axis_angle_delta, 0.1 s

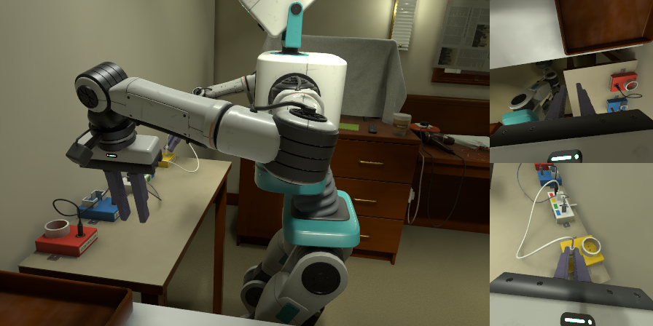R 512 -360 65, 32 63 -70, 89 -45 1, 11. L 332 414 187, -1 -30 -95, 100 -3 0, 26. Base. Camera 62 1032 527, 10 -94 -34, -99 -12 5

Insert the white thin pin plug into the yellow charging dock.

right position: -0.1 -0.1 -0.7; rotation: -0.71 0.71 0.02 0.3; gripper: 0.0
left position: 0.0 0.0 0.0
base: 0.0 0.0 0.0
